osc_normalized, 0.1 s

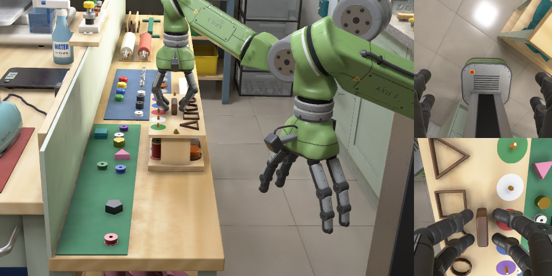R 260 -542 121, 1 0 -100, 84 -54 1, 23, tips 18 -19 147, 18 20 146, -18 19 147, -18 -20 147. L 387 38 162, 0 0 -100, 0 -100 0, 126, tips 18 74 147, 18 -74 147, -18 -74 147, -18 74 147. Base. Camera 1023 626 636, -55 -74 -40, -81 58 4

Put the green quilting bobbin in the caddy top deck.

[0.001, -0.001, 0.031, 0.000, 0.000, 0.000, 0.61, 0.000, -0.013, 0.000, 0.000, 0.011, 0.004, 0.000, 0.010, 0.003, 0.000, -0.012, -0.001, 0.000, 0.000, 0.000, 0.000, 0.000, 0.000, -1.00, 0.000, 0.000, 0.000, 0.000, 0.000, 0.000, 0.000, 0.000, 0.000, 0.000, 0.000, 0.000, 0.000, 0.000, 0.000]
